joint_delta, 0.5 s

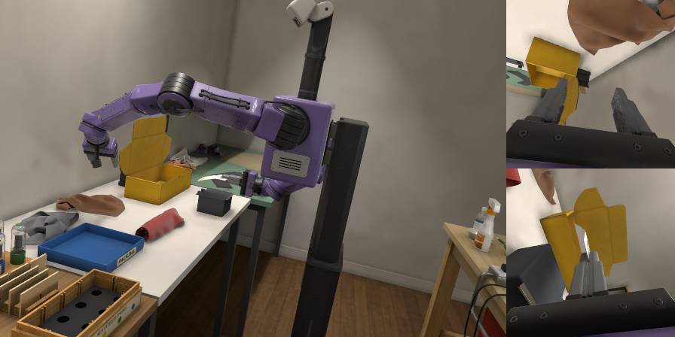R joints 138 136 -40 135 -118 67 -4, 321 -163 160, 100 1 0, 0 0 100, 0. L joints 103 20 39 57 18 -50 -74, 684 100 194, 23 -69 -69, 95 31 0, 65. Torso joints 825. Base. Camera -79 1309 554, 19 -96 -22, -96 -23 17

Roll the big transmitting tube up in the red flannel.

R487480508501497511514502 L541499461565467515509505 B500500500
